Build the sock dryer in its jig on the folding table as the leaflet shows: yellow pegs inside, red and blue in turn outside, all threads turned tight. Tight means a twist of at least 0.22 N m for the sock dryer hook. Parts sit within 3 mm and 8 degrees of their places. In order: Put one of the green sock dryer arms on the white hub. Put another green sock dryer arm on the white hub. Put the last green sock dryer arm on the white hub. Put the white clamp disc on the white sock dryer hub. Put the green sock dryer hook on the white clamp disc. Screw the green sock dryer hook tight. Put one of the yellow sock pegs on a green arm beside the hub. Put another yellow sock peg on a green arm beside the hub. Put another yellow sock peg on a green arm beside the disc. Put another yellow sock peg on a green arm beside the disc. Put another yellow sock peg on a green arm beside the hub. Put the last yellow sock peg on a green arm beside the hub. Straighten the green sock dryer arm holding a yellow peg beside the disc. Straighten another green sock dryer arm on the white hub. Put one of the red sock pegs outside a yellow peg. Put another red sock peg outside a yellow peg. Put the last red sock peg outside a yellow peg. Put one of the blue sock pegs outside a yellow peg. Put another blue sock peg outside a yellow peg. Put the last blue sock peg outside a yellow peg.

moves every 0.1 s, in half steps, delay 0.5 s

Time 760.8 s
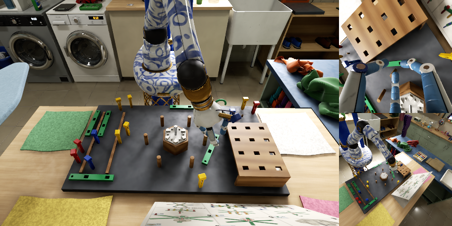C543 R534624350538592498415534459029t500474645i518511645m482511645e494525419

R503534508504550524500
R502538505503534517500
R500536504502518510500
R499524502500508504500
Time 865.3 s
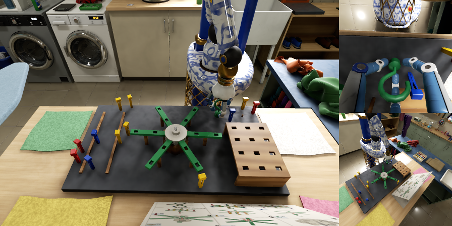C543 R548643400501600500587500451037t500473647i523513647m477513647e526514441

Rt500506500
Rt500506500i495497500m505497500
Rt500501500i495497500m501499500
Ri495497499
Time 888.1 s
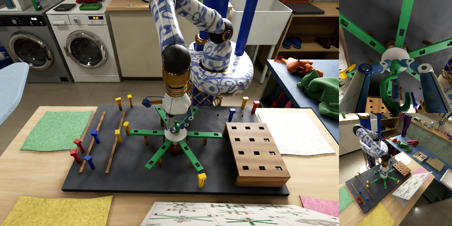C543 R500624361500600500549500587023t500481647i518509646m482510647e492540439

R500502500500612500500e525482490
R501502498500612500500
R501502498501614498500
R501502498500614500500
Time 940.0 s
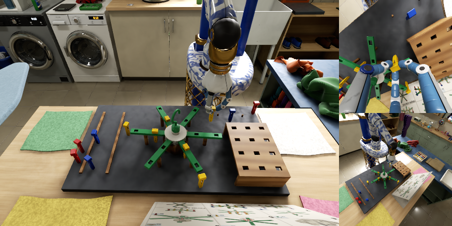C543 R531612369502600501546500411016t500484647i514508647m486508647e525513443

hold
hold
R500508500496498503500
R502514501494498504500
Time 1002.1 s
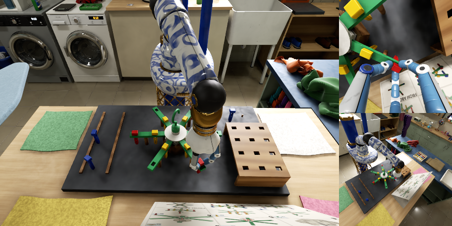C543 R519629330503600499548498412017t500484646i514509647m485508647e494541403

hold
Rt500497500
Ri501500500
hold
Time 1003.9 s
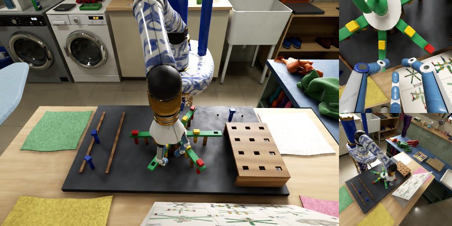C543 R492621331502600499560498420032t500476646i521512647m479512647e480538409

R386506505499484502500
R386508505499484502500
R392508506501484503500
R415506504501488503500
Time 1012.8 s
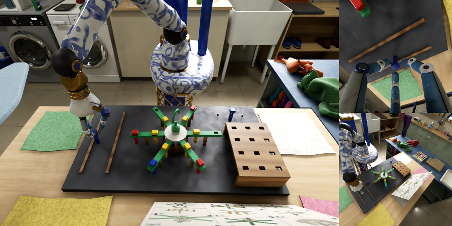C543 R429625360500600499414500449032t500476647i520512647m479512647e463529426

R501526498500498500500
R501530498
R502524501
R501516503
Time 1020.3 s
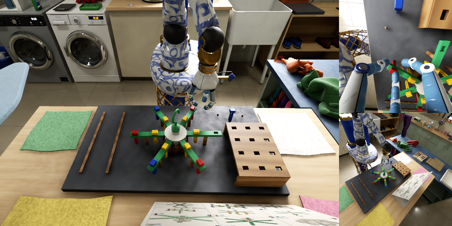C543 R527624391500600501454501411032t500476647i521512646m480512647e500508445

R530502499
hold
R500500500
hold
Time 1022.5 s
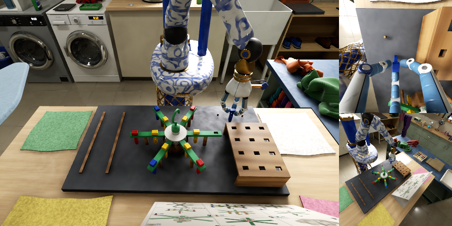C543 R559632391500600500449500414021t500482647i517510647m484509647e513516430

hold
hold
R498480499
R497458496i493495496
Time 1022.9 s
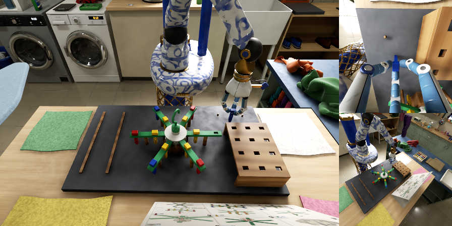C543 R559632391500600500449500414017t500484647i516509647m487508647e513516430

R490436488
R485428477499500497500
R471430459499498497500
R457442443499496497500
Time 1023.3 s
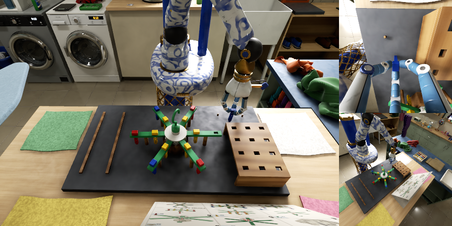C543 R559632391500600500449500414015t500485647i515509647m488507646e513516430

R445464428499496497500e468506484
R438484418500496496500
R438498418500496496500
R444506425497496496500
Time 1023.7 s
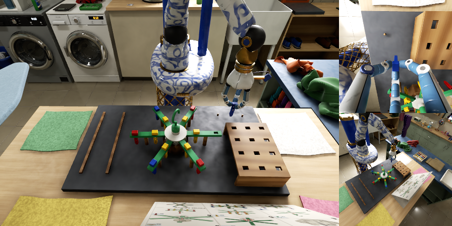C543 R557621388501600499449500414014t500485647i515508646m488507646e509512436

R457514443
R470516462498498499500
R485512481
hold
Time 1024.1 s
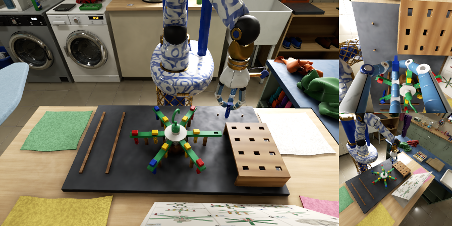C543 R547612374504600499452501413014t500485647i515508646m488507646e503513434

hold
Rt500507497i494494497m505497498
R500500500
R500506500503500499500
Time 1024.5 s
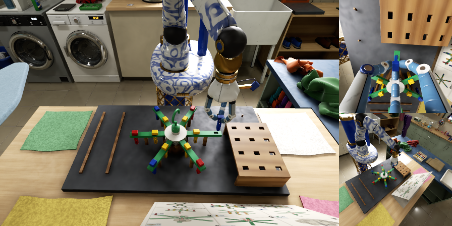C543 R537614362506600498454501411014t500485647i515508646m488507646e499517427

R500512500505502498500t500504498i495495497m503498499
R500524500
R499536502t500505498
R499548502
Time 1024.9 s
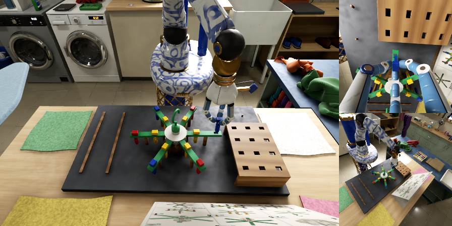C543 R536615361506600498454501411014t500485647i515508646m488507646e498517427

R501554503
R500544500
R499528502t500504498i496496498m502498499
R499512502t500501499i499499499m501499499
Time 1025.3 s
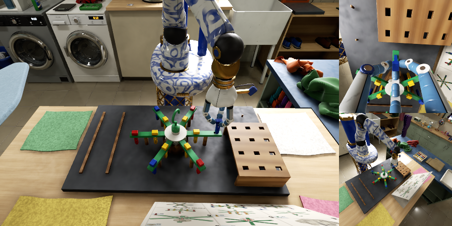C543 R536618361507600500453503412015t500484647i515508646m488507647e498519425

Rt500499500i501500500m499500500
Rt500499500i501501500m498501500
Rt500498500i501501500
Rt500497500i502501500m497502501
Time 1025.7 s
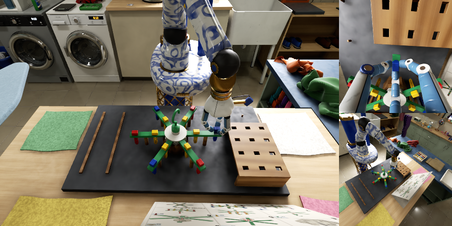C543 R536628361507600500453504412015t500485647i515508646m488507647e499522420

Rt500495500i505502500m492505501
R500500500t500494500i505503500m489506501
Ri502502500m489506501
Rm491505501
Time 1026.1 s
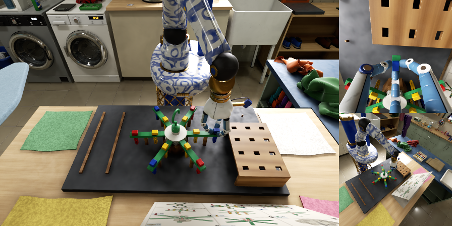C543 R536629361507600500453503412017t500483647i516509647m488507646e499522420

Rm493504501
hold
hold
R492484507t500497500i503502500m494503501
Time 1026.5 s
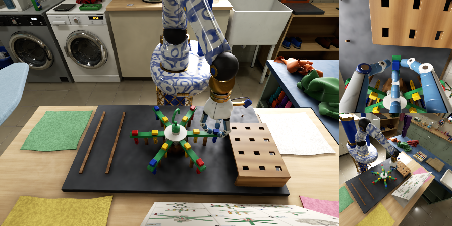C543 R536629361507600500453503412027t500478647i520511647m483510646e499522420

R483464516t500491500i508505500m488506501
R468442529499500502500t500486500i513507500m489506500
R456430538500498504500t500488500i511506500m493504500
R448422546
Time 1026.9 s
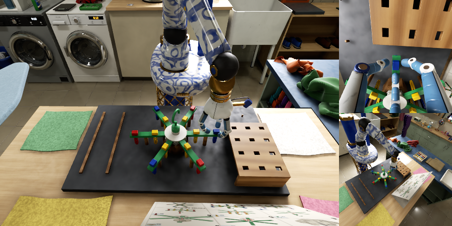C543 R536629361507600500453503412033t500476647i520512647m477513646e499522420

R446418549501500503500
R443416552502502505500
R442416554
R443418552503500504500
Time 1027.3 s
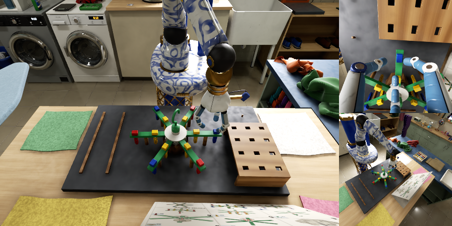C543 R533623364506600499453503412051t500467647i527516647m468518647e497518426

R445422548503500504500
R456438538503500504500
R470456528501500503500
R484478514
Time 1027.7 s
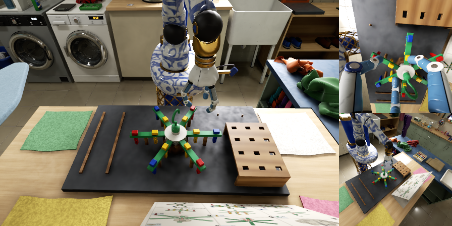C543 R522606375504600499453501412063t500461647i534520647m465520647e497508445

hold
hold
hold
R500498500
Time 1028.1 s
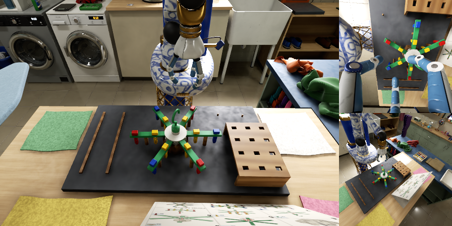C543 R512591384502600499453500412063t500460647i534520647m465520647e501504462

hold
hold
hold
hold
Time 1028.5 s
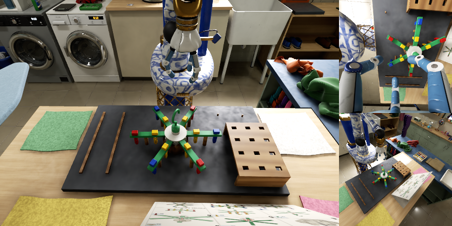C543 R509587386501600499453500412063t500460647i534520647m465520647e502503465

hold
hold
hold
hold
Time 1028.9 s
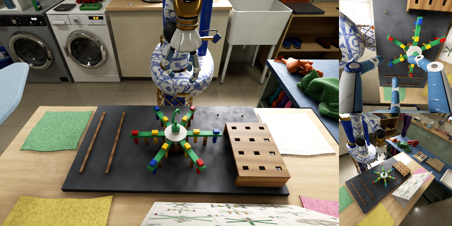C543 R509587386501600499453500412063t500460647i534520647m465520647e502503465

hold
hold
hold
hold
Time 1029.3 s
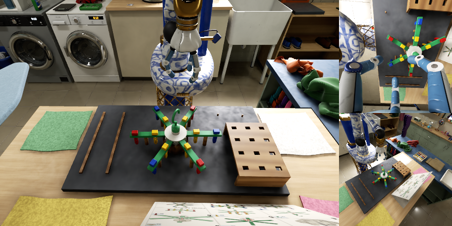C543 R509587386501600499453500412063t500460647i534520647m465520647e502503465

done
